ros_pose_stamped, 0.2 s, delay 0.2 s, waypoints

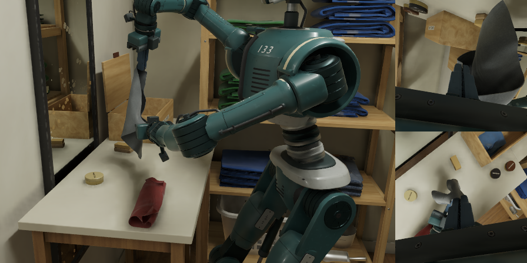R 401 -298 344, 6 -36 -93, -70 -68 22, 2. L 388 -285 135, 11 -97 -19, 99 12 -1, 2. Base. Camera 527 1046 542, -22 -93 -30, -97 22 2
right_pose: {position: {x: 0.4006, y: -0.2979, z: 0.3444}, orientation: {x: 0.912, y: -0.365, z: 0.096, w: 0.158}}
right_gripper: {position: 0.0018}
left_pose: {position: {x: 0.3878, y: -0.2847, z: 0.1354}, orientation: {x: 0.512, y: 0.578, z: -0.425, w: 0.472}}
left_gripper: {position: 0.0019}
base: {forward: 0.0000, left: 0.0000, turn_left: 0.000}

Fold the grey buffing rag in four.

right_pose: {position: {x: 0.3852, y: -0.3159, z: 0.3428}, orientation: {x: 0.896, y: -0.429, z: 0.092, w: 0.073}}
right_gripper: {position: 0.0000}
left_pose: {position: {x: 0.3820, y: -0.2600, z: 0.1481}, orientation: {x: 0.559, y: 0.602, z: -0.390, w: 0.416}}
left_gripper: {position: 0.0004}
base: {forward: 0.0000, left: 0.0001, turn_left: 0.000}
